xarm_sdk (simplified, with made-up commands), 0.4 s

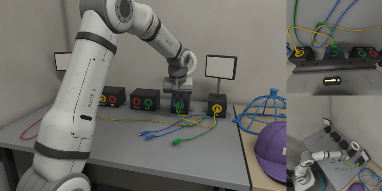R 652 -98 84, 33 8 -94, -24 97 0, 17. Base. Camera -197 -316 417, 87 38 -32, 40 -92 -2
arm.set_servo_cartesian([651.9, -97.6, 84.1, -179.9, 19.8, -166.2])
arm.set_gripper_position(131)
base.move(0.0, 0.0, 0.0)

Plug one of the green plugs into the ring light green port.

arm.set_servo_cartesian([698.8, -91.4, 55.9, -179.9, 19.8, -173.3])
arm.set_gripper_position(69)
